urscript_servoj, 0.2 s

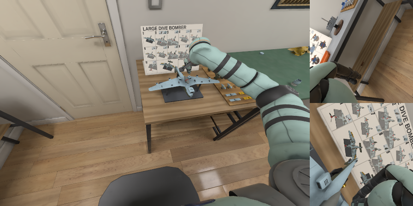R joints 63 59 -41 98 73 -105 69, 602 -300 966, 0 -33 -95, 100 1 0, 0, tips 11 37 104, 14 44 106, 5 38 53. L joints -67 67 50 138 80 -109 129, 147 556 903, -21 -1 -98, -15 -99 5, 81, tips 13 10 103, 18 -89 104, 3 -90 105. Torso joints 223. Base. Camera 148 -14 1338, 58 -13 -80, -18 -98 3
servoj([1.1002, 1.0226, -0.7218, 1.7088, 1.2781, -1.8300, 1.2126]) # right
rq_move(255) # right
set_thumb([0.011, 0.037, 0.104]) # right
set_index([0.014, 0.044, 0.106]) # right
set_middle([0.005, 0.038, 0.053]) # right
servoj([-1.1647, 1.1643, 0.8776, 2.4110, 1.4026, -1.8983, 2.2557]) # left
rq_move(0) # left
set_thumb([0.013, 0.010, 0.103]) # left
set_index([0.018, -0.089, 0.104]) # left
set_middle([0.003, -0.090, 0.105]) # left
set_torso([0.223])
set_base([0.000, 0.000, 0.0000])

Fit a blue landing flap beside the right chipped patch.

servoj([1.0750, 0.9962, -0.6734, 1.7072, 1.2669, -1.8625, 1.2010]) # right
rq_move(254) # right
set_thumb([0.014, 0.048, 0.100]) # right
set_index([0.016, 0.034, 0.102]) # right
servoj([-1.1650, 1.1637, 0.8787, 2.4113, 1.4030, -1.8984, 2.2553]) # left
